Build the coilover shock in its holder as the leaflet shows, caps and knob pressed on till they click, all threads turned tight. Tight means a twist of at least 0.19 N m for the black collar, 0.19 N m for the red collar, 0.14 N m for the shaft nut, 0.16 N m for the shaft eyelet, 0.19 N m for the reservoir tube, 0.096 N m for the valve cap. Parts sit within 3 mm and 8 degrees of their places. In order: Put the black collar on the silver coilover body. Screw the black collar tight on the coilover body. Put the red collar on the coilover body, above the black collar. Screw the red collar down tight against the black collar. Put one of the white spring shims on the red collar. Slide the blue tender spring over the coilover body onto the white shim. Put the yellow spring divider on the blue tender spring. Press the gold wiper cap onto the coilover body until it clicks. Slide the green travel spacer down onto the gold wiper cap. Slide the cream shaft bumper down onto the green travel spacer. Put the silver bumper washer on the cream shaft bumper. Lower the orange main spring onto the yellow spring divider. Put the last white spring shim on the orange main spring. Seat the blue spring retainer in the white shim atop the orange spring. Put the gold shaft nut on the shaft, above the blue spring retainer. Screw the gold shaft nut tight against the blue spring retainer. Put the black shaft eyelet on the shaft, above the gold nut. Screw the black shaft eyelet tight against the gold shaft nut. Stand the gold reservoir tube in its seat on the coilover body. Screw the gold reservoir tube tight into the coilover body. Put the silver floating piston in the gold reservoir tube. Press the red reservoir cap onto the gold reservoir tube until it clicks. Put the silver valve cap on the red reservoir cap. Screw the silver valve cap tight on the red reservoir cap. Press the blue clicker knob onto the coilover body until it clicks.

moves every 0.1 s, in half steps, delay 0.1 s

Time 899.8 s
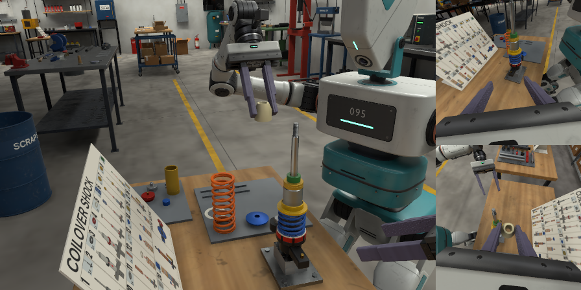C522 R527554437512581443402500479038e502553528 L566604382445557561575500567088e669586369

R568486450
R554500458
R538504469
R521504484
hold
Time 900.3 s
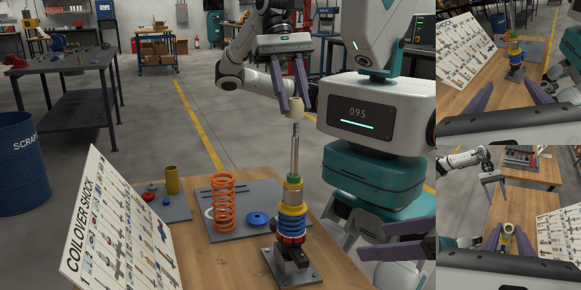C522 R538554428512581443402500480038e505548518 L566604382445557561575500567088e669586369

hold
hold
hold
R500516500
R497530499
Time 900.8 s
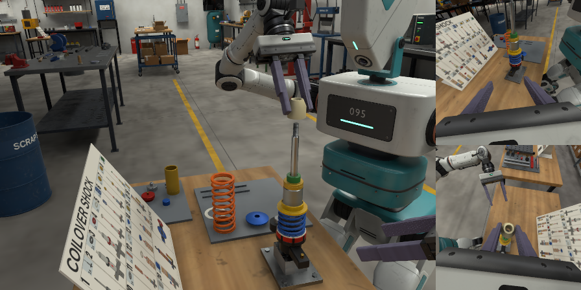C522 R539556428512581442402500479038e505549518 L566604382445557561575500567088e669586369

R497538499
R500540500
R500554500
R500572500
R500584500
